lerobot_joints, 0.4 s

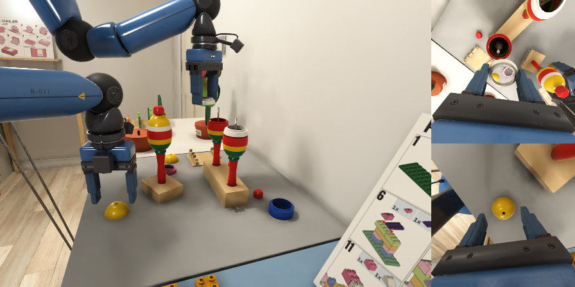R joints -41 -12 97 0 -85 144, 289 -38 43, 0 0 -100, 97 -23 0, 67. L joints -16 19 94 2 -112 143, 526 85 232, 2 -3 -100, -80 -60 0, 55. Torso joints 830. Base. Camera 347 -536 339, 31 89 -34, 95 -31 4
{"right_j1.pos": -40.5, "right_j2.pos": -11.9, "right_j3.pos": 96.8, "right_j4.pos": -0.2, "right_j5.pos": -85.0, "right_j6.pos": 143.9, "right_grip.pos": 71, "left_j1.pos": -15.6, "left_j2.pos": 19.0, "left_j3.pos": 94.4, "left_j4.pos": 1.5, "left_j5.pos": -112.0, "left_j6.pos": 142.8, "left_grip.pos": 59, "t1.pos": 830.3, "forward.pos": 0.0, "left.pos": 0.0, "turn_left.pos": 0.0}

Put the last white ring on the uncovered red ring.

{"right_j1.pos": -40.6, "right_j2.pos": -12.0, "right_j3.pos": 96.9, "right_j4.pos": -0.2, "right_j5.pos": -85.0, "right_j6.pos": 144.0, "right_grip.pos": 71, "left_j1.pos": -17.0, "left_j2.pos": 25.2, "left_j3.pos": 83.3, "left_j4.pos": 0.3, "left_j5.pos": -108.2, "left_j6.pos": 143.7, "left_grip.pos": 49, "t1.pos": 830.3, "forward.pos": 0.0, "left.pos": 0.0, "turn_left.pos": 0.0}
